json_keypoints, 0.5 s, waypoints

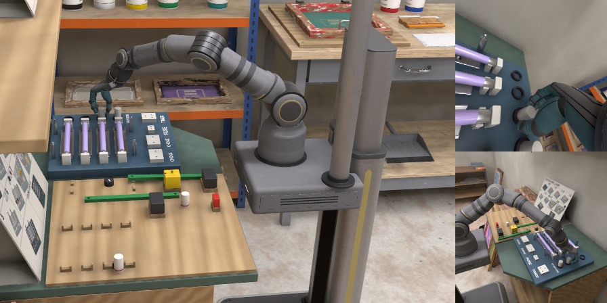R 555 -303 60, -1 2 -100, 75 -66 -2, 28, tips 12 19 105, 18 59 105, 3 59 105. Base. Camera 557 1709 969, -18 -87 -46, -98 17 5
{"arm": {"points": [556.5, -305.0, 179.7, 537.0, -287.3, 60.3, 572.7, -319.0, 59.3], "thumb": [12.4, 18.6, 104.6], "index": [17.9, 58.9, 105.4], "middle": [3.0, 58.9, 105.0]}, "base": [0.0, 0.0, 0.000]}

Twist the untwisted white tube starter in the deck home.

{"arm": {"points": [554.2, -302.9, 185.1, 531.0, -310.5, 65.1, 577.2, -295.3, 65.1], "thumb": [12.6, 18.4, 104.6], "index": [17.9, 59.9, 105.4], "middle": [3.0, 59.6, 105.0]}, "base": [0.0, 0.2, 0.000]}
